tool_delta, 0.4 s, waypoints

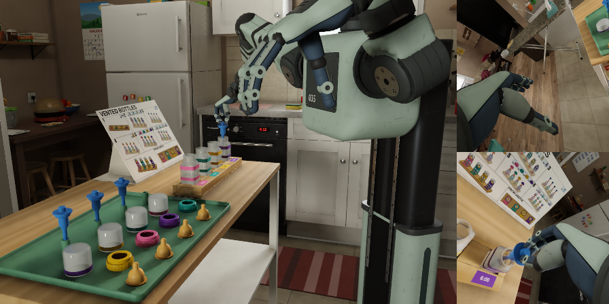R -27 250 1625, 1 100 0, -82 1 57, 9, tips 12 25 104, 20 48 105, 5 46 105, -8 37 47. L 67 47 448, 0 100 0, 96 0 27, 81, tips 13 10 103, 18 -89 104, 3 -90 105, -11 -90 102. Base. Camera 442, 0 23 97, 100 1 0

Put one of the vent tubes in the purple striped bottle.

R500500544500500500491t502513496i499494498m500495498r500500500 L499500500 B500500500
